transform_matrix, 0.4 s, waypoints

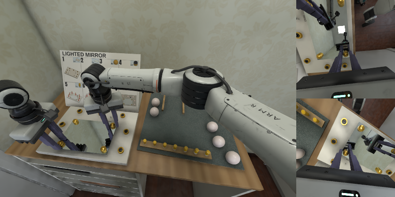R 492 83 874, 0 0 -100, -7 100 0, 29. L 445 288 876, -1 0 -100, -97 25 1, 29. Base. Head -11 44. Camera 150 -15 1346, 71 -14 -70, -19 -98 0
right matrix: -0.998 -0.067 -0.003 0.492 -0.067 0.998 -0.002 0.083 0.003 -0.001 -1.000 0.874; gripper: 0.029
left matrix: -0.251 -0.968 -0.007 0.445 -0.968 0.251 0.002 0.288 -0.001 0.007 -1.000 0.876; gripper: 0.029
base: 0.000 0.000 0.000
head: -0.191 0.769

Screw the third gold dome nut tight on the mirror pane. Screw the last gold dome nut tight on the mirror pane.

right matrix: -0.687 -0.726 -0.002 0.491 -0.726 0.687 -0.003 0.082 0.003 0.000 -1.000 0.875
left matrix: 0.480 -0.877 -0.006 0.445 -0.877 -0.480 -0.003 0.288 0.000 0.007 -1.000 0.876
